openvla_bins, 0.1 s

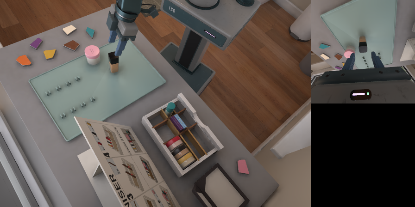R -135 -194 734, -38 53 76, 42 83 -37, 50. Camera 721, 14 -45 -88

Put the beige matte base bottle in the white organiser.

125 133 136 128 129 129 116
